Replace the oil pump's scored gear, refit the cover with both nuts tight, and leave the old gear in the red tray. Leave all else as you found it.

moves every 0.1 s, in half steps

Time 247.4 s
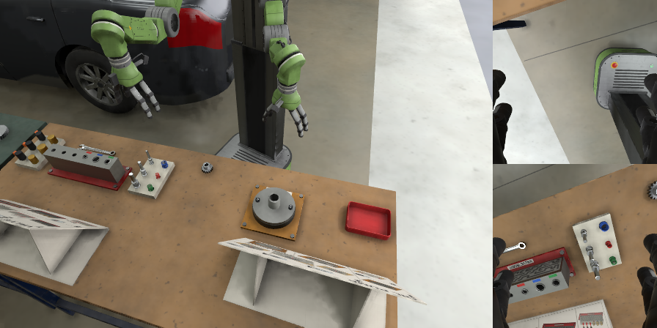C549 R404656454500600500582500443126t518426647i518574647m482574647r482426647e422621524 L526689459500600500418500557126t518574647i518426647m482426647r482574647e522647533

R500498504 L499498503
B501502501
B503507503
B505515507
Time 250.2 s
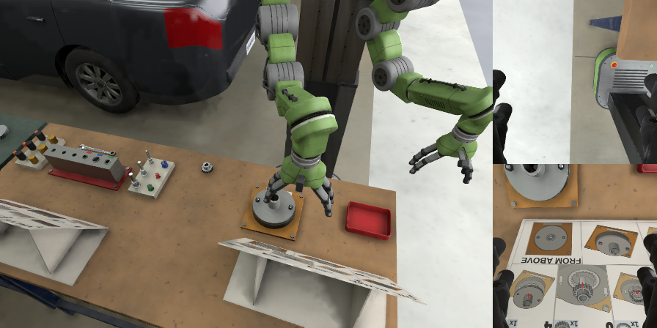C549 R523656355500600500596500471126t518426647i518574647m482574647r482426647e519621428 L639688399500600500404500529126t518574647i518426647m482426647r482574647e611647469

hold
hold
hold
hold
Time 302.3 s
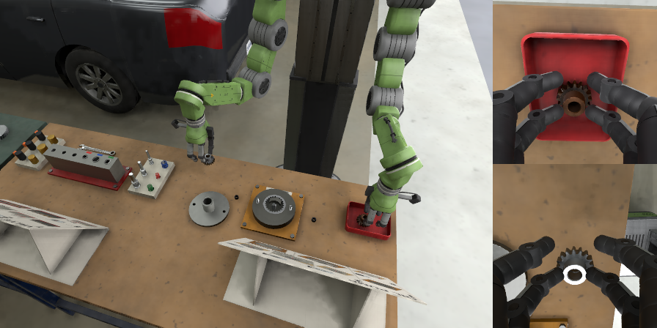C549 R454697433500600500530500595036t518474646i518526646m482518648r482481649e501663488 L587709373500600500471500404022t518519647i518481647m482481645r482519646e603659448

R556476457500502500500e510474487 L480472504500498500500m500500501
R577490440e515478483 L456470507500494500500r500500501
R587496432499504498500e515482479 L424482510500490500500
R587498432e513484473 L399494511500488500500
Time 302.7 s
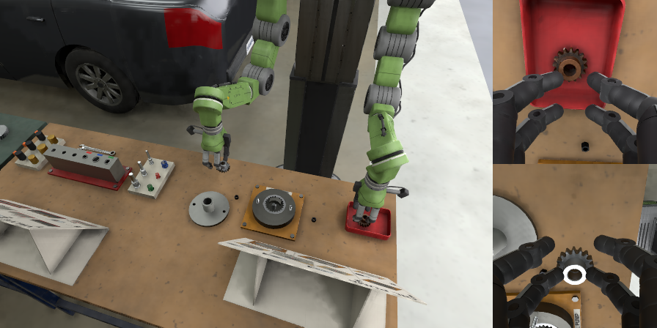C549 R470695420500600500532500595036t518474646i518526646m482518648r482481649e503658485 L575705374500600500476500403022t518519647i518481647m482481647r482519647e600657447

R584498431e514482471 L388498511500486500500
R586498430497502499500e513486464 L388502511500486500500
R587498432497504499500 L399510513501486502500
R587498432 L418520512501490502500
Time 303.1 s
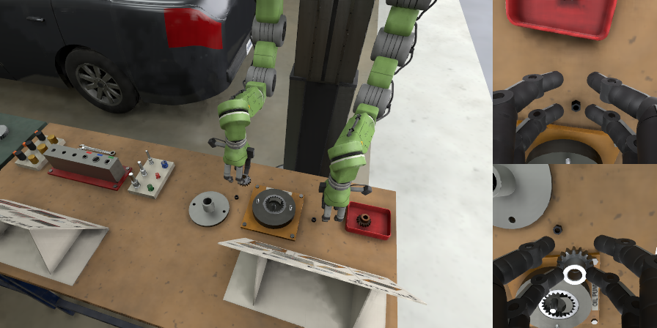C549 R487695405500600501534500594036t518474646i518526646m482518648r482481649e506656478 L553706376501600500485500401022t518519647i518481647m482481647r482519647e591654443

R587496432499502498500 L453528506501494502500
R585496433 L484530502
R582498436497502499500 L498516501
R569504448
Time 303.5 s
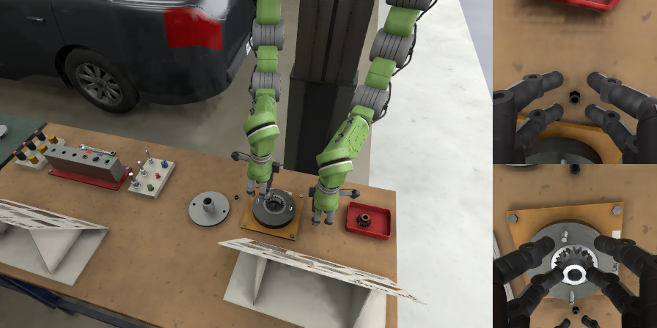C549 R504696391500600501535499594036t518474646i518526646m482518648r482481649e510653467 L548711377500600501487501401022t518519647i518481647m482481647r482519647e588654442

R544516469497502499500
R519522488 L502500504
R504514498
hold
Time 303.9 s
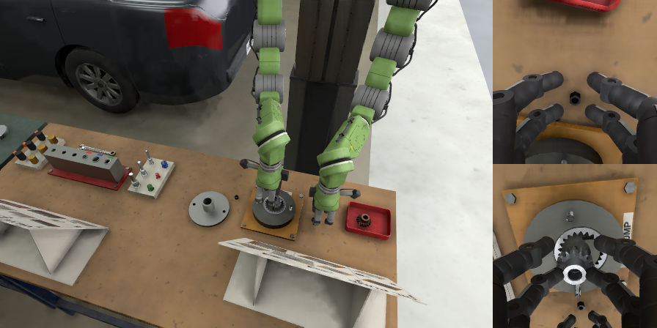C549 R509699388500600500535500594036t518474646i518526646m482518648r482481649e512653463 L548711377500600500487500401022t518519647i518481647m482481647r482519647e589654442

hold
hold
R501502502
R501508502
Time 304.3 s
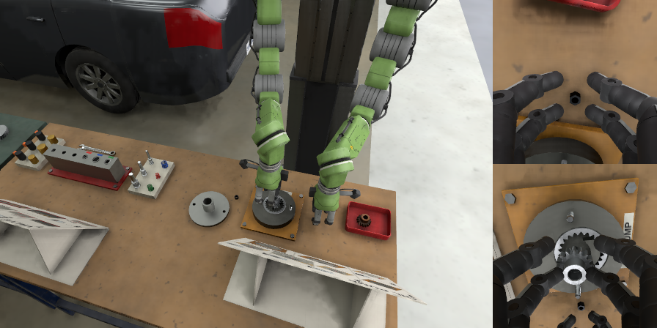C549 R508700388500600500535500594036t518474646i518526646m482518648r482481649e512654464 L548711377500600500487500401022t518519647i518481647m482481647r482519647e589654442

R501512502
R501514502
R501516502
R501516502
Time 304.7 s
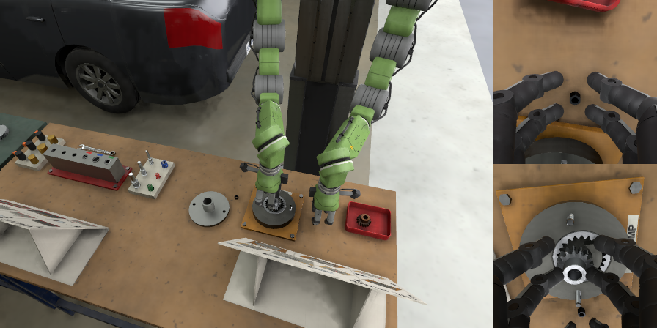C549 R508704388500600500535500594036t518474646i518526646m482518648r482481649e512654464 L548711377500600500487500401022t518519647i518481647m482481647r482519647e589654442

R501514502
R501514502
R501516502
R501514502
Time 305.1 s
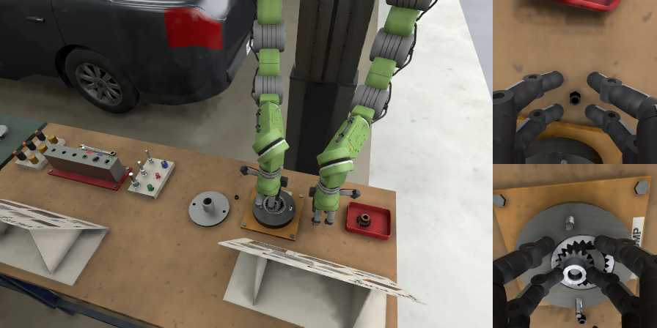C549 R508707388500600500535500594036t518474646i518526646m482518648r482481649e512655465 L548711377500600500487500401022t518519647i518481647m482481647r482519647e589654442

R501508502
L501498502
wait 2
Rm500494499r500505499
Rm500499500r500500501
Rt500499500i500501500m500501500r500499500
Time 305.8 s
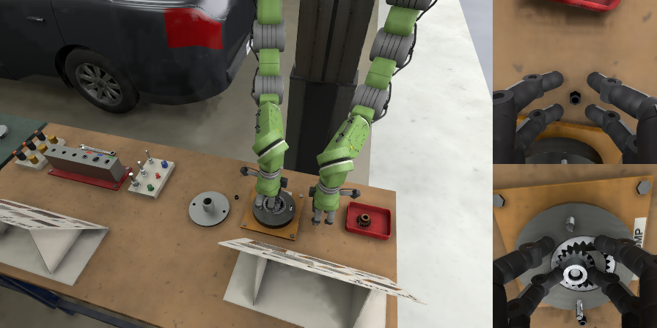C549 R509708388500600500535500594036t518474646i518526646m482519649r482481649e512655465 L548711377500600500487500401022t518519647i518481647m482481647r482519647e589654442

Rt500498500i500502500m500501500r500498500
Rt500497500i500503500m500502499r500498499
Rt500496500i500504500m500503499r500497499
Rm500504499r500496499
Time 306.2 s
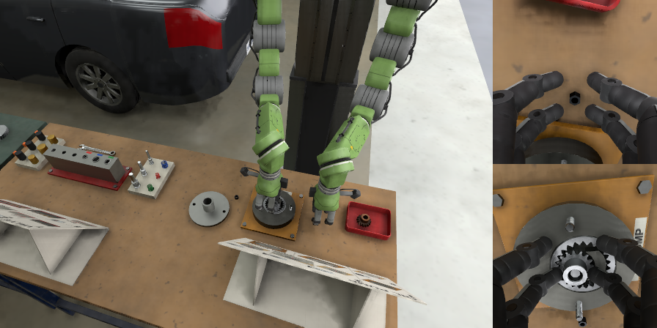C549 R509708388500600500535500594042t518471646i518529646m482521648r482479648e512655465 L548711377500600500487500401022t518519647i518481647m482481647r482519647e589654442

Rt500499500i500501500m500505499r500495499
Rt500502500i500498500m500508499r500493499
Rt500503500m500505499r500495499
Rr500497499
